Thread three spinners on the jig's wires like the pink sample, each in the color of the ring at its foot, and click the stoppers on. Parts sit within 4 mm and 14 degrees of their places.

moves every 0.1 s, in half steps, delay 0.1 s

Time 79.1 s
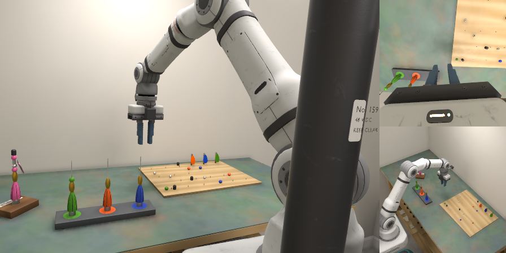C509 R470552474500600499584501555024e519457405

R557538589502508500500
R557538589502508500500
R557538589502506500500
R557538589500506500500
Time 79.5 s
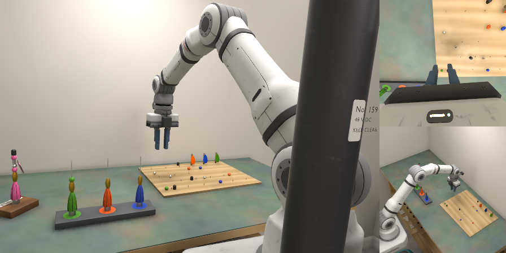C509 R482561493500600500586500550024e522466417

R555540589500506500500
R555540589502506500500
R557540589502506500500
R557540587502506500500
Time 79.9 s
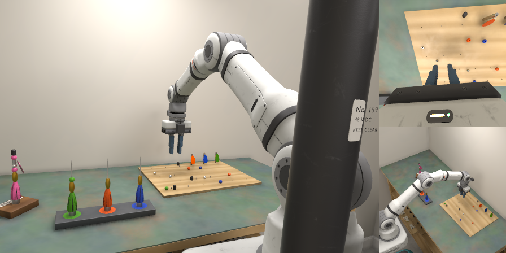C509 R494569512500600500589500546024e527480430

R553548581
R545556571
R529556546
R514548522
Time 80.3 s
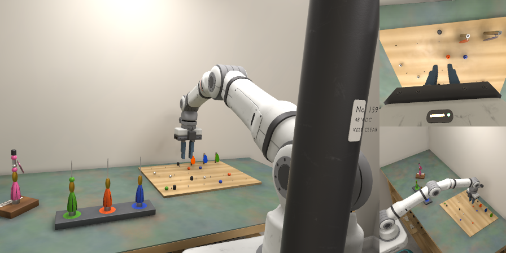C509 R506579529500600500590500544024e531500442

R504526506
hold
hold
hold
